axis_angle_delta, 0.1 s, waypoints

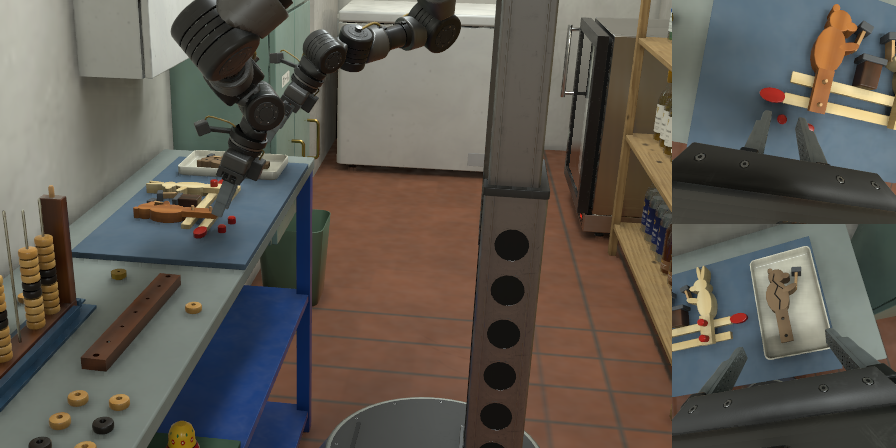R 409 -241 119, 53 1 -85, 3 -100 0, 110. L 418 136 65, 37 1 -93, 3 -100 0, 35. Base. Camera -49 1615 606, 16 -92 -35, -98 -17 1

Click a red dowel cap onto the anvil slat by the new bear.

right position: 0.1 -0.1 0.0; rotation: -0.04 1.00 0.00 0.8
left position: 0.0 0.0 -3.0; rotation: 0.02 1.00 -0.04 1.0
base: 0.0 0.0 0.0
